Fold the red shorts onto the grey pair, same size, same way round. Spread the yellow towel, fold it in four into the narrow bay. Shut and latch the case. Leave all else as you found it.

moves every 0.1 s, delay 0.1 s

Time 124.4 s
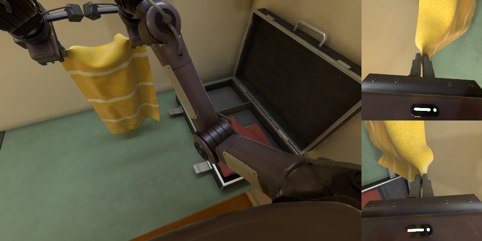C551 R466566381477576560473436572004e522593309 L418566363477576560526564428004e394512258 E480552

hold
hold
hold
hold
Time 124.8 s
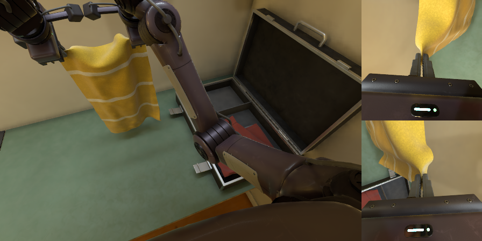C551 R466566381477576560473436572004e522593309 L418566363477576560526564428004e394512258 E480552

hold
hold
hold
hold
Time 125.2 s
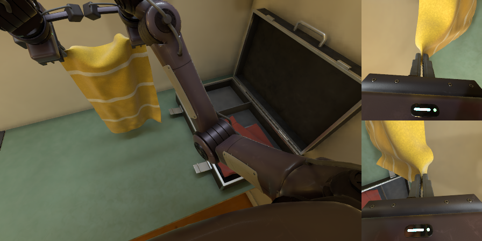C551 R466566381477576560473436572004e522593309 L418566363477576560526564428004e394512258 E480552

hold
hold
hold
hold
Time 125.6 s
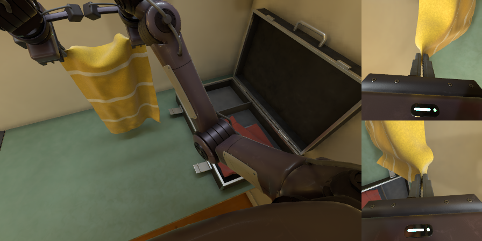C551 R466566381477576560473436572004e522593309 L418566363477576560526564428004e394512258 E480552

hold
hold
R498499509 L495499509502500500500
R494499521502500501500 L488499519
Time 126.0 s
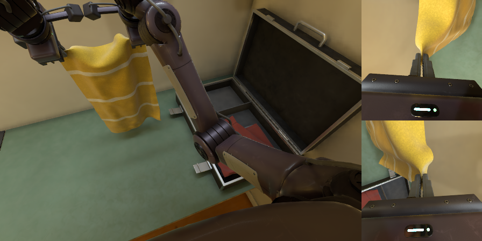C551 R466566381477576560473436572004e522593309 L418566363477576560526564428004e394512258 E480552

R490501531503500501500 L482501529503500501500
R489502537504500502500 L479503535504499502500
R490503535504500502500 L480504532504499502500e510507516
R492504528504500502500 L484504526504500502500e508508513
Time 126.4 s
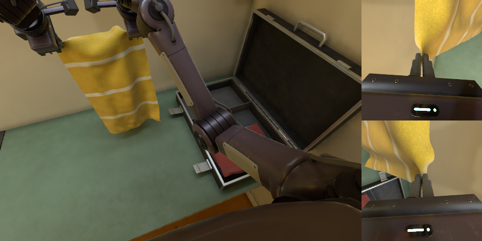C551 R461567396477574563474433569004e522587313 L410567377476574563526567431004e397515263 E480552

R495504518505500502500 L489505518505500502500e504510510
R497506511505500502500 L493508510505500501500e501509507
R499514505 L496513503
R501522500 L499521499
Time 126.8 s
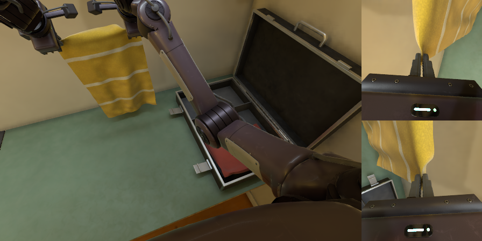C552 R458570404475570567475429566004e523585315 L405570384475570567525571435004e398518266 E480552

R502529497 L501530498501500501500
R503533496 L502534496
R504530492 L504530491500500500500
R506524487499500500500 L506524487499500499500
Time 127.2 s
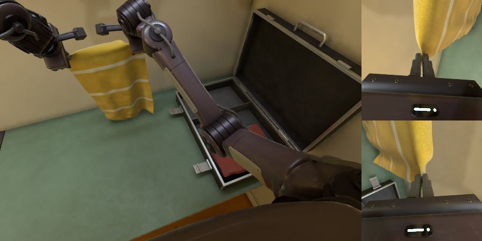C552 R458584403475570567475429566004e527591312 L405585383475569568524572435004e396524267 E480552

R509520480498500499500 L508520480498500499500
R510518474498500499500 L510517474498500499500e494502495
R511517470498501499500 L512517470498500499500
R513517469498501499500 L512517468498500500500
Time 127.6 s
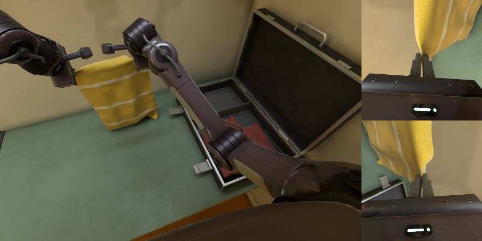C552 R462594394476572565475431568004e532600307 L408594374476571566526570433004e392526264 E480552

R512518470498500499500 L512519469497500500500
R511519473497500499500 L511519473497500499500
R510520475 L510520475497500499500
R510521476498500500500 L510521476
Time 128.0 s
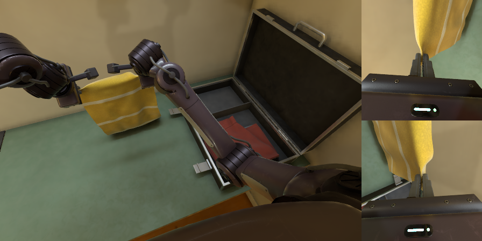C551 R466601383477574563474433570004e538608300 L413601363477574563526567431004e387528260 E480552

R510521476498500499500 L510521476498500499500e498505499
R510521476498500499500 L510520476498500499500
R510521477497500499500 L510520476498500499500
R509521477 L509522476497500499500
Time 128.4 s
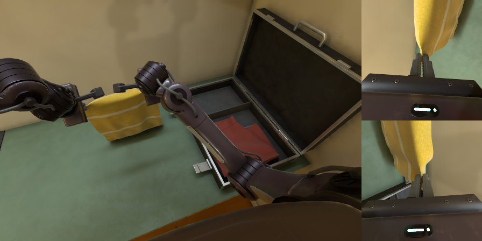C551 R470612371478577560474436572004e546614293 L417612352478576561527565429004e385530258 E480552

R509522477498500499500 L509523477497500499500
R509523477497500499500 L509523477497500500500
R509522477 L509522477497499500500
R509522477498500499500 L509522478498500499500e500507503
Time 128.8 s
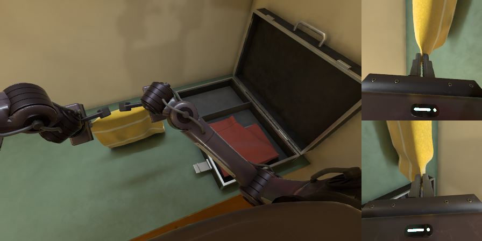C551 R474622361479579558473439574004e553617287 L421622342478579558528561426004e383535258 E480552

R510523477497500499500 L510522478498500499500
R509523478 L509522477497500499500
R508523478498500499500 L509523478
R509523478498500499500 L509523478498500499500
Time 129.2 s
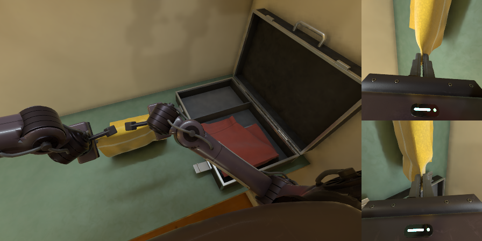C551 R477631353479580556472441576004e563618282 L424631333479581555529559425004e383538258 E480552

R509523478 L509524478
R509523479498500499500 L508523479498500500500e502511504
R508523479 L508523479498500500500e503510505
R508524478498500500500 L509524479498500499500
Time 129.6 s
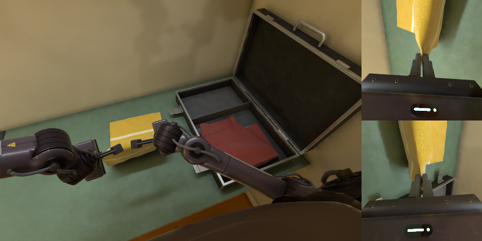C551 R481642344480582554472443577004e573616280 L427642324480582553529557423004e383544259 E480552

R508524479498500500500 L509524479e498522497
R507524478498499499500 L508523478498500499500e497522495
R507523478498499499500 L507523478e498518497
R508523478 L508524479499500499500e499519496
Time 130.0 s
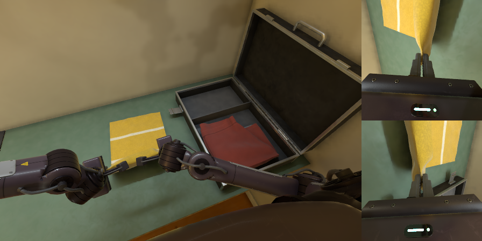C551 R484652334481583552471445578004e581612282 L431653315481584551530555422004e382552259 E480552

R509523478498500499500e508495501 L509524478498500499500e499522494
R508523478 L509523478e500520495
R508523476498500499500 L508522478499500500500e499520493
R508522477 L508522477499500500500e501517496
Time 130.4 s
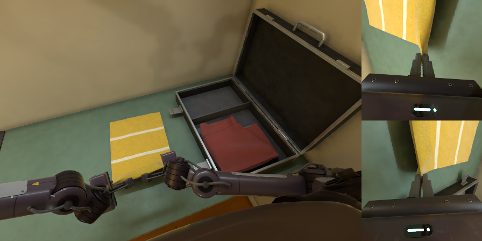C551 R488664324482585550470447579004e586608285 L435665305481585550530553421004e382561257 E480552

R508522476498500500500 L508521477499500499500e503513498
R509522477498500500500 L509521477498500499500e502515496
R508522476498500499500 L509522477e504515499
R508520476 L509521478e505513502
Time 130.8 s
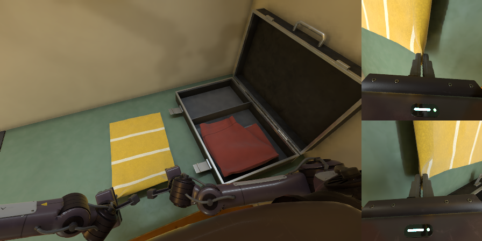C551 R491673315482586548470449580004e588606289 L438674296482586548531551420004e383568255 E480552

R507516480499500499500 L507516481499501500500e504512499
R505511486 L505511486e503508500
R502506492499500500500 L502506492499500499500e502504500
Le500501499
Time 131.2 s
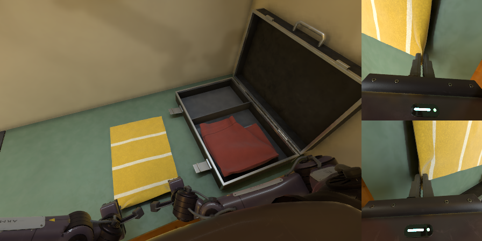C551 R494681307483586547470450581004e586605291 L441682288482586547530550419004e385573256 E480552

hold
hold
L501500499
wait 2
R500499498
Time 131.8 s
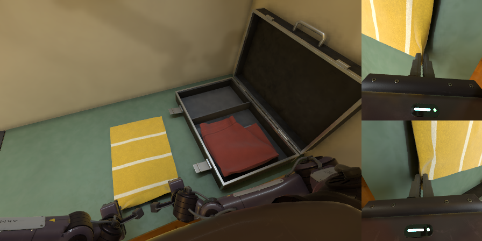C551 R494681307483587547470450581004e586606290 L441682288483587547531550419004e385573256 E480552

hold
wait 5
R501501499498500499510 L499500498499500500510e496503491
R501503498496500499519 L498501496497500499519e494505485
R503504493494500498500 L500502491493500498500
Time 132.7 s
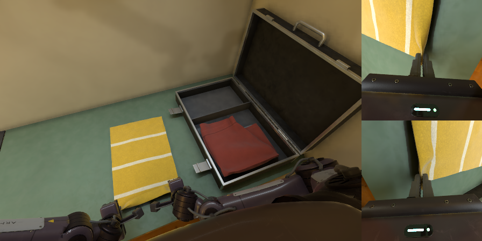C551 R494682307483587546470451582004e587606289 L441682288483587546531550419004e384574254 E480552

R505503487491499496520 L504503486490500496520
R508502479489500496500 L507503478489500496500
R511501473489500496500 L510501474489500496511
R509495476489500496500 L509495477489500496500
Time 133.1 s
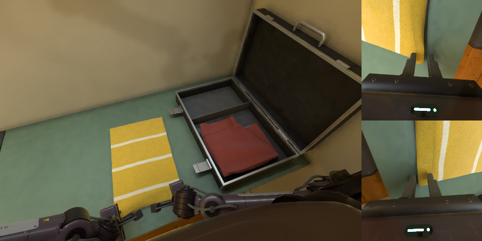C551 R497683300488594532467466588024e590609278 L443683280488594532533535412025e382578247 E480552

R506489484491500496503 L507489484491500496503e499500497
R503483496494500497500 L503483495493500498500
R500480507496500499500 L500480506495500499500
R498479512496500499500 L498479512496500499500
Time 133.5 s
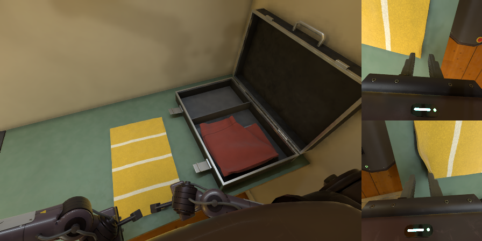C551 R498678296492598521466478591027e589613261 L445678276492598521534522409028e381578245 E480552

R498479514497500498505 L498479514497500499505
R498483514498501498500 L497482514497500499500
R497486515498501499503 L497486514
R496487515498500500500 L497488516498500499500
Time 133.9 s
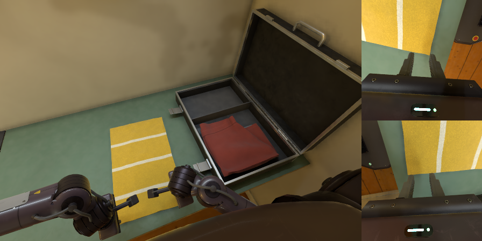C551 R497670302494599516466483592035e580618249 L444669282494599516535517408033e381575248 E480552

R496488515498500499503 L496488517498500499505
R495489517 L495488517498500500500
R494489519499500499500 L495489518498500500503
R494490520498500499500 L495491520498500499500e502491509
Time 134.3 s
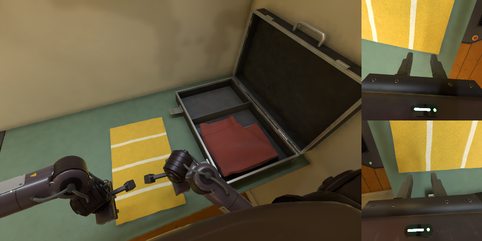C551 R495664310496599513465486593038e569621246 L442664290495599513535514407041e382572251 E480552

R494491521498500500505 L494492522498500499503
R493493522498500500500 L493493522
R493495522498500499500 L493494521499500500500
R494496518 L495496518498500499500
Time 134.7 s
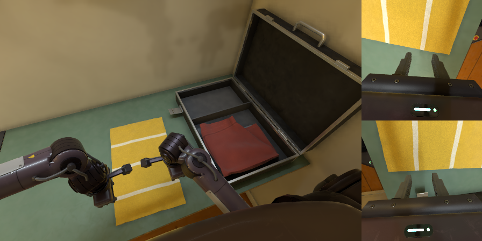C551 R492662318496599509465490593043e557623249 L439662298496599510535511407044e383569254 E480552

R496497513 L496497513
R499498506500500500500 L498498506
R501499501500500500503
hold
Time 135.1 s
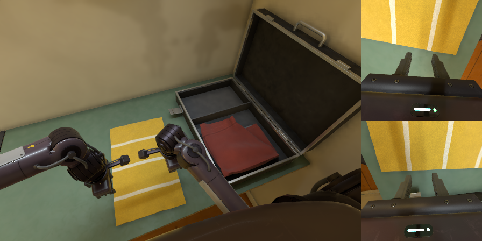C551 R490661324497600508465492593043e551624253 L437661304497600508535509407044e384568256 E480552

R501500499
hold
hold
hold
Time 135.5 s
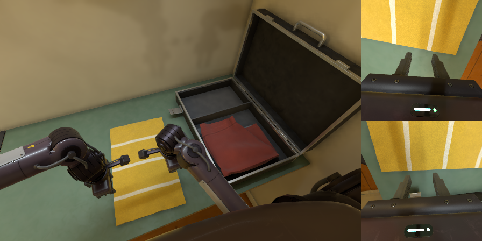C551 R490661324497600508465491593046e551624254 L437661304497600509535509407044e384568256 E480552

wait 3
L502500500
R502500500 L502500501
L502500501
R501500500
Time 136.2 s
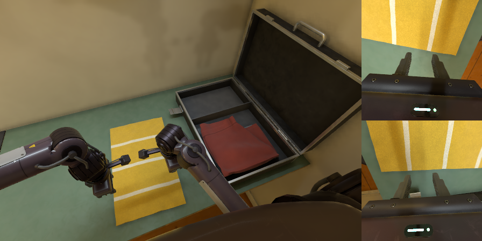C551 R490661324497600508465491593046e551624254 L437661305497600508535509407044e384568256 E480552

hold
hold
hold
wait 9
R499501505 L499500506
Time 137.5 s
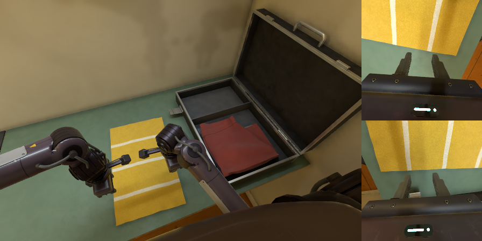C551 R490661324497600508465491593046e551624254 L437661305497600508535509407044e384568256 E480552

R497502511499501500500 L496502514499501500500
R495505518499502500500 L494506522498502500500
R493509522499502499497 L493509527498502500500
R494512522498502499497 L494511527499502499500
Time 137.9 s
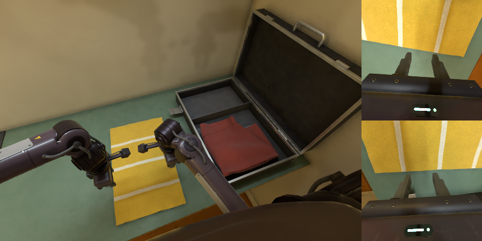C551 R488663331498600507467493594046e548624258 L435663313497600506533507406044e386569260 E480552

R495513521499502500500 L494513524499502499500
R495514518499502500500 L494514521499502500500
R495515516499502500500 L495515518499502500500
R496517514499502500500 L495517516499502500500e515504514
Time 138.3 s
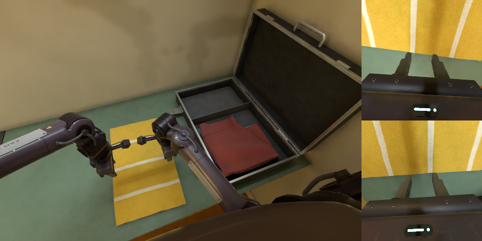C551 R486670340499600504470496595043e543623266 L432669323498600504530504405044e392571265 E480552

R497519513499501500500 L496520514498501500500
R497522511498500500500 L497522512
R497524509498500499500 L498524509499500499500
R498521507 L498521506499500499500
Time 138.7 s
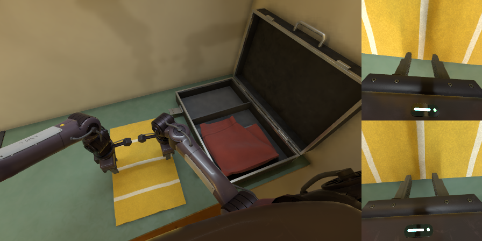C551 R484678345499600501471499596043e539621272 L430678329499600502529502404044e398574270 E480552

R499515504500500500500 L498515503499500500500
R500508501 L500507501
L501501499
hold
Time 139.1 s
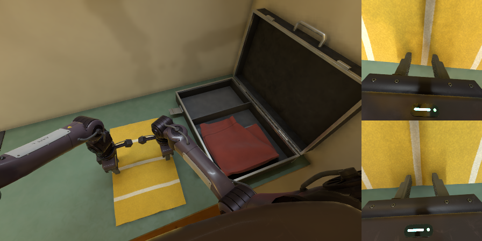C551 R483685347500600500471500596043e538620275 L430685331500600500529500404044e403578272 E480552

hold
hold
hold
R501502499 L500502499
R501506499 L500506499
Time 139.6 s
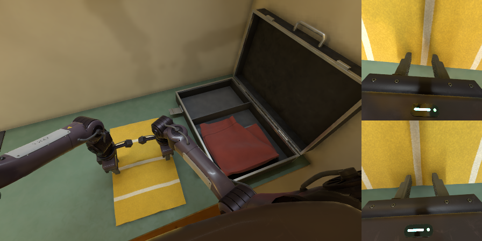C551 R483685347500600500471500596043e538620276 L430685331500600500529500404044e403578272 E480552

R501508499 L501506499
R501505499 L500503499
R501504499
R501503499
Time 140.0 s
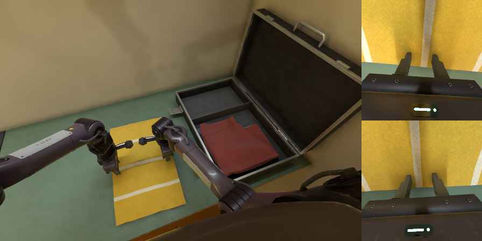C551 R483687347500600500471500596043e538620276 L429687331500600500529500404044e404579273 E480552

L500502500
hold
R501502499 L501502499
hold
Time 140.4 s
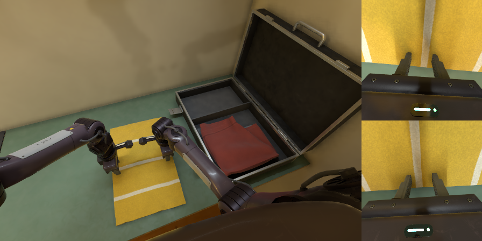C551 R483687348500600500471500596043e538620277 L429687331500600500529500404044e405579273 E480552

hold
L500501499
hold
R501501499
R501501499499500500493 L500502499500500500493
R501502499
hold
R501502499500500500504
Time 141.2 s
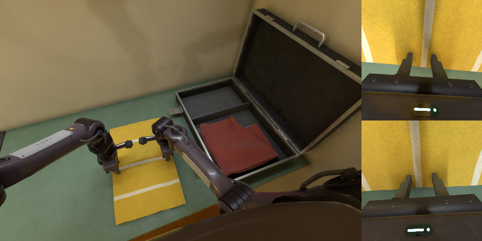C551 R483687348500600499471501596043e538620277 L429687331500600500529500404037e405579273 E480552

hold
hold
R501502499500500500495 L501501499500500500494
hold
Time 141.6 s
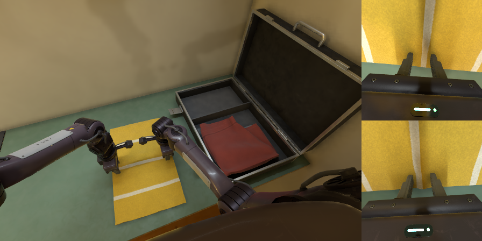C551 R483687348500600500471500596037e538620277 L429687331500600500529500404032e405579273 E480552

L500502499
hold
hold
hold
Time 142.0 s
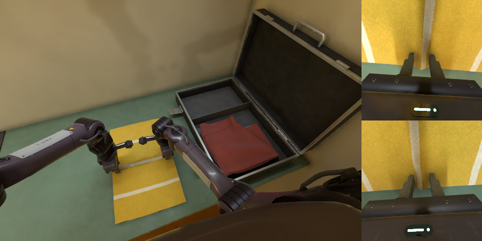C551 R483687348500600500471500596032e538620277 L429687331500600500529500404031e405579273 E480552

R501502498500500500494 L500502499500500500495
hold
hold
hold
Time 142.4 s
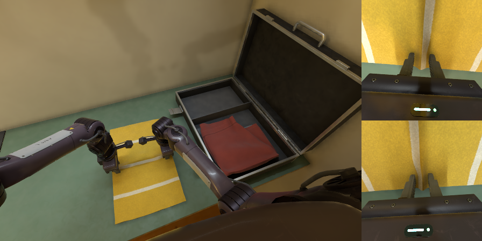C551 R483687348500600500471500596026e538620277 L429687331500600500529500404031e405579273 E480552

L501501499
hold
R501503499500500500494 L501502499500500500494
hold
hold
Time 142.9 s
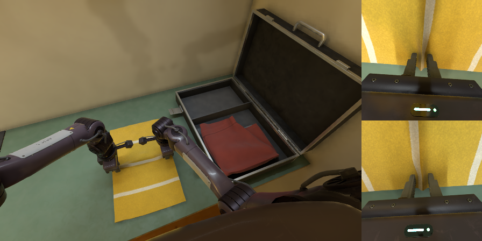C551 R483687348500600500471500596026e538620277 L429687331500600500529500404021e405579273 E480552

R501502499
hold
hold
R501502498500500500494 L500502499500500500494
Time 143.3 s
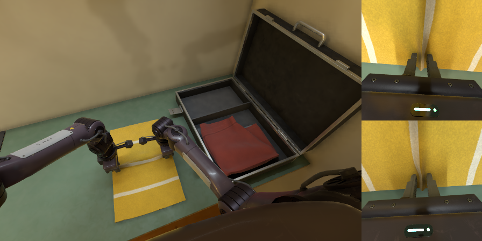C551 R483687348500600500471500596020e538620277 L429687332500600500529500404021e405579274 E480552

hold
hold
R501503499
hold
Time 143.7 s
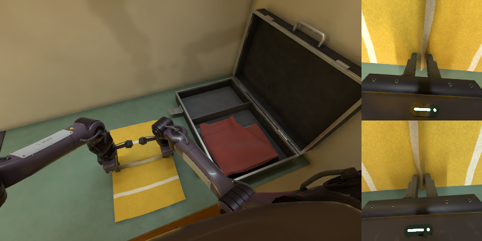C551 R483687348500600500471500596015e538620277 L429687332500600499529499404021e405579274 E480552

L501501498
R501503498500500500495 L501502498500500500495
R501502498
hold
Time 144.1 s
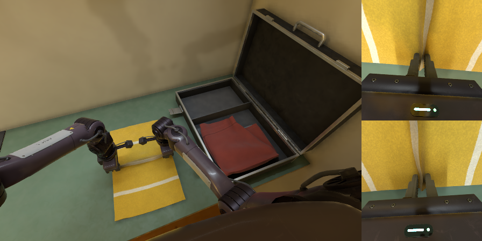C551 R483687348500600500471500596015e538620277 L429687331500600500529500404011e405579273 E480552

hold
L500501499
R501503499
R501503499499500500497 L500502499500500500496
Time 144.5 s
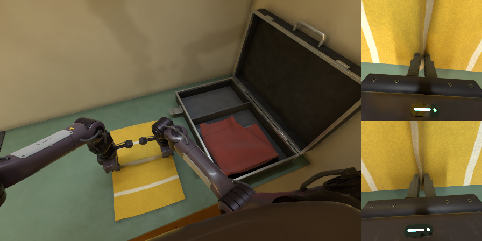C551 R483687348500600500471500596010e538620277 L429687331500600500529500404011e405579273 E480552

hold
R501502498
hold
hold
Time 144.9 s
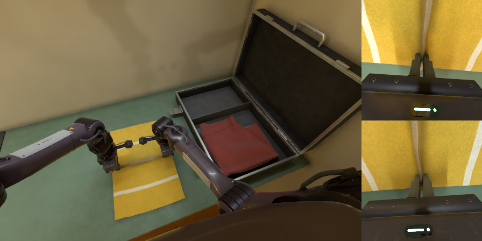C551 R483687348500600500471500596006e538620277 L429687332500600500529500404006e405579273 E480552

R501503498500500500490
hold
R501502498 L501502499500500500490
hold
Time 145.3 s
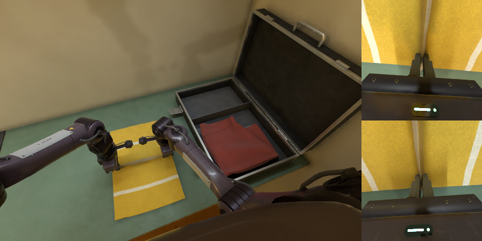C551 R483687348500600500471500596004e538620277 L429687332500600500529500404006e405579273 E480552

hold
R501503498
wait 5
R501496498 L501496498
R501488499 L501488498
R500479499 L500479499501499500500
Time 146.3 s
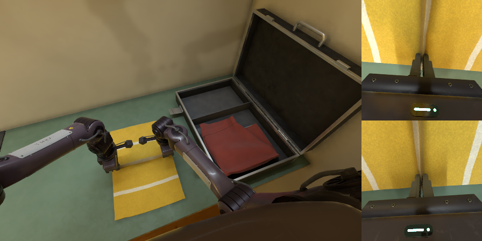C551 R483686347500600500471500596004e538620276 L430686331500600499529499404004e404579273 E480552

R500472499 L500472499
R500470499501500500500 L500469499501499500500
R500470500502499500500 L500470500502499501500
R498471502503499501500 L499471501503499501500
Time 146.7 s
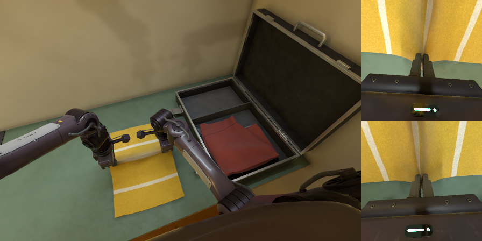C551 R483674348500600501471499596004e537620275 L429674331500600502530502405004e399574271 E480552

R497471504505499502500 L498470501504499502500
R496470505506498502500 L496470503505498502500
R495470506505498501500 L495470503505498502500
R493471508505498502500 L495470503506498502500
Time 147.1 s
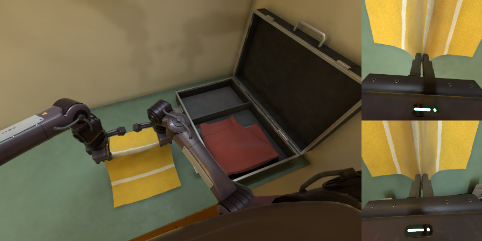C551 R481661350497600508469492595004e537620274 L428661332497600508532509406004e393568268 E480552

R492471508506498502500 L494472504506498502500
R492472508506498502500 L493473505505498502500e492487495
R492473509506498502500 L492473505505498502500e493486496
R491474510506499502500 L493474506506499502500e493487495
